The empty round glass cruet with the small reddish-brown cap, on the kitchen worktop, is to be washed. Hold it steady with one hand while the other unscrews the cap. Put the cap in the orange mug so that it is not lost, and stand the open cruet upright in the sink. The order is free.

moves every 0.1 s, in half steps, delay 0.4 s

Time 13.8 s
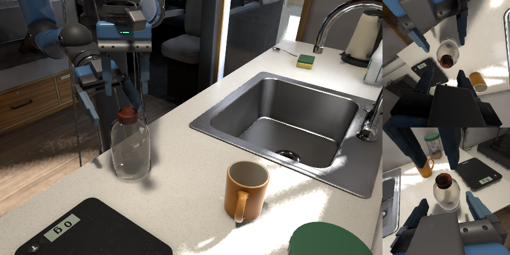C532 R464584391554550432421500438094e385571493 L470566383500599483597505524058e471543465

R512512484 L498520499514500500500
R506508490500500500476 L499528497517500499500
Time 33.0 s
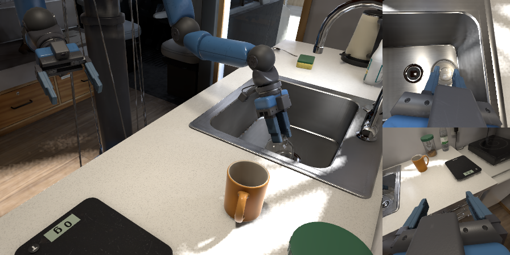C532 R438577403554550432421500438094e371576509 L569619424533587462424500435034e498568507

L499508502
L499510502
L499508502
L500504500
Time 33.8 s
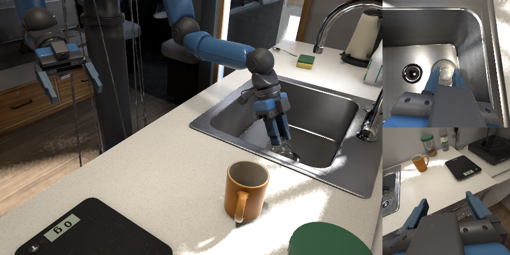C532 R438578403554550432421500438094e371576509 L569621424533587462424500435034e498568507

L499500502
hold
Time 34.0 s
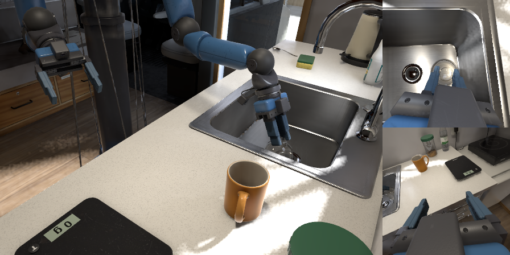C532 R438577403554550432421500438094e371576509 L569621424532587462424500435034e498568507

L500498500
hold
hold
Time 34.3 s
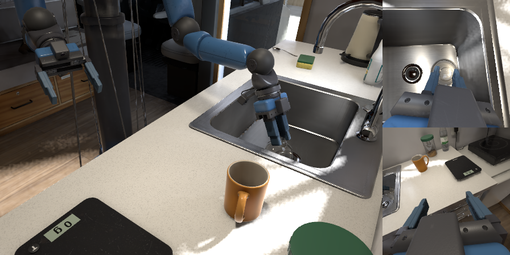C532 R438577403554550432421500438094e371576509 L569621424533586462424500435034e498568507

L500494500
L499486502
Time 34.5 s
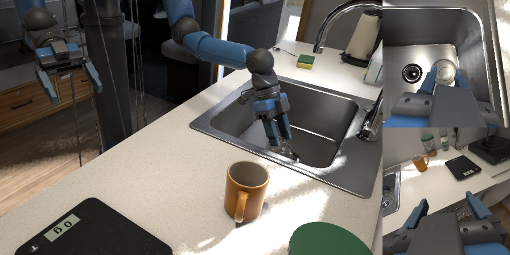C532 R438578403554550432421500438094e371576509 L569621424532586462424500435045e497568507

L497476505
L494466506500500500522
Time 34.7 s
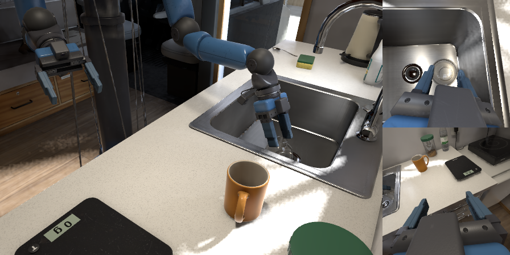C532 R438578403554550432421500438094e371576509 L569621424532587462424500435058e498568507

L493450507
L492436509
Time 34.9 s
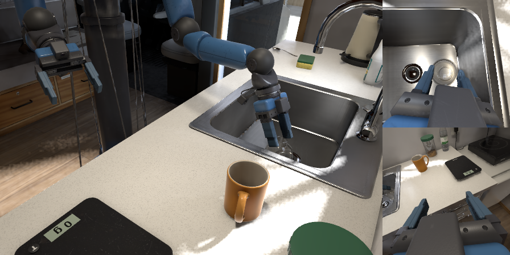C532 R438577403554550432421500438094e371576509 L569621424532587462424500435058e498568507

L492426509
L493420507
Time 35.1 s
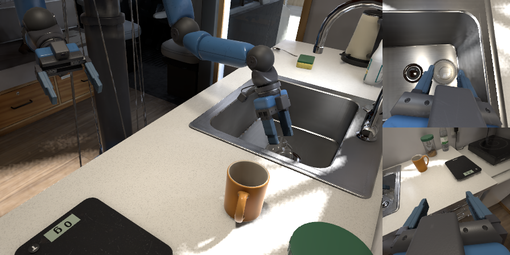C532 R438577403554550432421500438094e371576509 L569618424532587462424500435058e497568507

L493416507
L495414508
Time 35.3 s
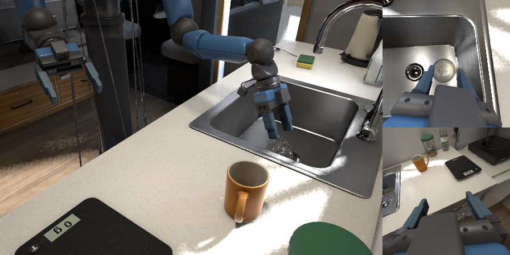C532 R438577403554550432421500438094e371576509 L568613425533586462424500435058e497569508

L495422508
L494434506
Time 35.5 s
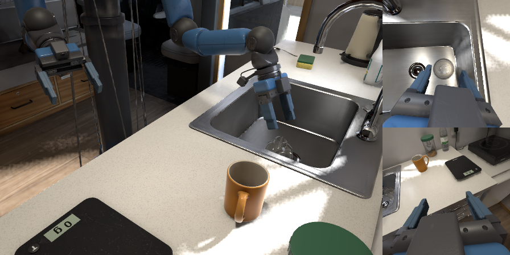C532 R438577403554550432421500438094e371576509 L567605426533586462424500435078e496569508

L495454504
L499470502
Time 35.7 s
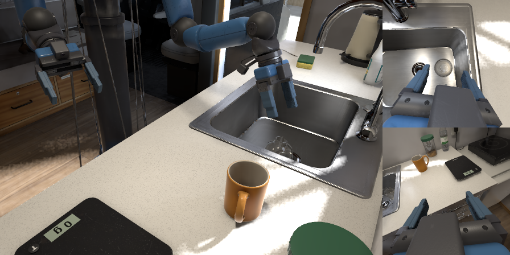C532 R438577403554550432421500438094e371576509 L566598427533586462424500435080e497568507

L499486502
hold
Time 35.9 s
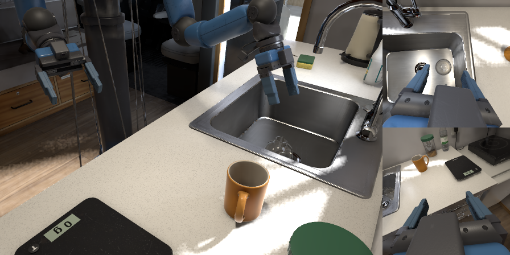C532 R438577403554550432421500438094e371576509 L566587428533586462424500435080e498567506

hold
hold
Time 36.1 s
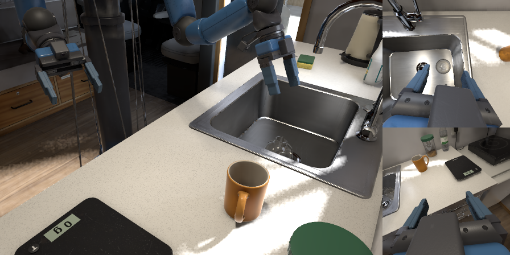C532 R438577403554550432421500438094e371576509 L565582428533586462424500435080e499567505

hold
hold
